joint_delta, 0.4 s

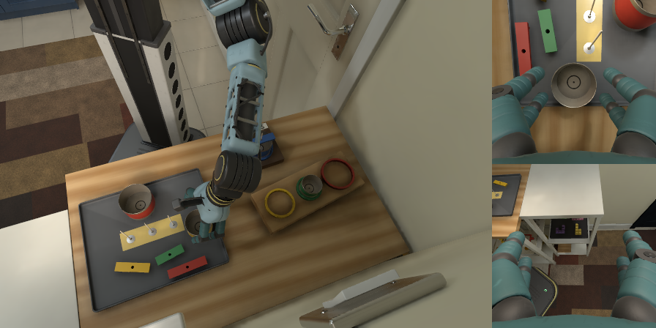R joints -33 29 26 126 -109 63 -131, 391 -289 248, 60 48 -65, 59 -81 -5, 112, tips 19 -66 131, 19 66 131, -19 66 131, -19 -66 131. L joints -12 33 11 88 56 -74 20, 384 398 67, 23 -32 -92, -81 -58 0, 68, tips 18 42 131, 19 -42 131, -19 -42 131, -19 42 131. Torso joints 873. Base. Camera 546 514 734, -45 -7 -89, -27 96 6

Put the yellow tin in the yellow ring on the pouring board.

L519485482441493535467501t500501500i500499500m500500500r500501500 B500500500
